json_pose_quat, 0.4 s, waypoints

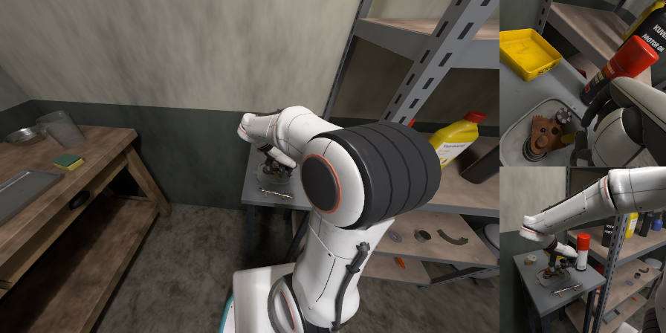R 526 -57 57, 2 1 -100, -4 -100 -1, 3, tips 24 49 155, 25 85 157, 9 61 100, -14 56 89, -31 56 79. Base. Camera 22 146 616, 71 -9 -70, -13 -99 0
{"arm": {"position": [0.526, -0.057, 0.057], "rotation": [0.004, -1.000, 0.021, -0.012], "gripper": 0.003, "thumb": [0.024, 0.049, 0.155], "index": [0.025, 0.085, 0.157], "middle": [0.009, 0.061, 0.100], "ring": [-0.014, 0.056, 0.089], "little": [-0.031, 0.056, 0.079]}, "base": [0.000, 0.000, 0.000]}

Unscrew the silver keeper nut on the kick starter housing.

{"arm": {"position": [0.524, -0.057, 0.054], "rotation": [0.003, -0.898, 0.439, -0.002], "gripper": 0.002, "thumb": [0.024, 0.050, 0.154], "index": [0.025, 0.084, 0.157], "middle": [0.008, 0.062, 0.105], "ring": [-0.014, 0.056, 0.093], "little": [-0.030, 0.057, 0.082]}}
